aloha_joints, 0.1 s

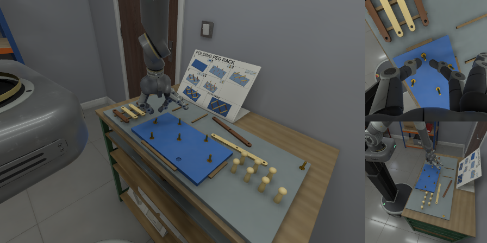R joints 2 45 17 121 -49 5 88, 540 152 111, 19 18 -97, 83 -56 6, 17, tips 0 -23 175, 30 121 160, 0 18 177, -30 123 158. Torso joints 926. Base. Camera 67 -306 493, 69 46 -56, 59 -80 6
[0.039, 0.786, 0.300, 2.107, -0.854, 0.093, 1.538, 0.11, 0.000, -0.023, 0.175, 0.030, 0.121, 0.160, 0.000, 0.018, 0.177, -0.030, 0.123, 0.158, 0.926, 0.000, 0.000, 0.000]

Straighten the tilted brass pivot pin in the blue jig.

[0.187, 0.827, 0.413, 2.105, -0.934, 0.104, 1.388, 0.14, 0.000, -0.024, 0.176, 0.030, 0.125, 0.157, 0.000, 0.021, 0.178, -0.030, 0.125, 0.157, 0.926, 0.000, 0.000, -0.001]
